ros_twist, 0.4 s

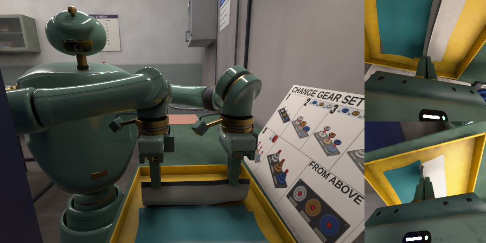R 530 50 72, 1 0 -100, -83 56 -1, 2. L 629 199 72, 0 0 -100, -83 55 1, 2. Base. Camera 894 -134 322, -78 56 -26, 59 81 -1

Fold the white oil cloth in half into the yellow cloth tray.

right_twist: {linear: {x: 0.044, y: -0.032, z: -0.048}, angular: {x: 0.00, y: 0.00, z: 0.00}}
right_gripper: {position: 0.000}
left_twist: {linear: {x: 0.044, y: -0.029, z: -0.050}, angular: {x: 0.00, y: 0.00, z: 0.00}}
left_gripper: {position: 0.000}
cmd_vel: {linear: {x: 0.000, y: 0.000}, angular: {z: 0.000}}
